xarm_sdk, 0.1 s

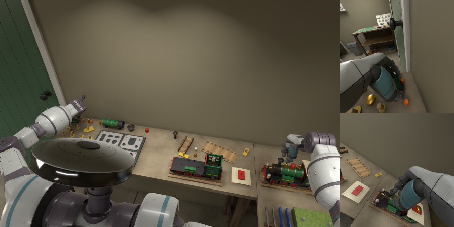R 600 -682 256, 0 0 -100, 100 1 0, 13, tips 22 41 153, 34 75 155, 9 74 154. L 849 622 26, 36 6 -93, 15 -99 0, 54, tips 21 -20 153, 34 -95 155, 9 -95 154. Base. Camera -212 -284 1115, 75 15 -64, 21 -98 1
right.set_servo_cartesian([600.0, -681.7, 256.2, -180.0, 0.1, 90.6])
right.set_gripper_position(91)
right.move_thumb(21.5, 41.3, 152.8)
right.move_index(33.9, 74.6, 154.7)
right.move_middle(9.3, 74.4, 154.5)
left.set_servo_cartesian([848.8, 621.8, 26.3, -179.9, -21.6, 8.5])
left.set_gripper_position(388)
left.move_thumb(21.5, -20.5, 153.4)
left.move_index(34.1, -95.3, 154.9)
left.move_middle(8.8, -95.0, 154.4)
base.move(0.0, 0.0, 0.0)

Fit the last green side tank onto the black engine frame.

right.set_servo_cartesian([600.1, -681.4, 256.4, -180.0, 0.1, 90.6])
right.move_thumb(20.8, 41.0, 152.9)
right.move_index(33.9, 74.2, 154.7)
left.set_gripper_position(359)
left.move_thumb(21.5, -19.5, 153.4)
left.move_index(34.1, -89.3, 154.9)
left.move_middle(9.9, -95.0, 154.4)
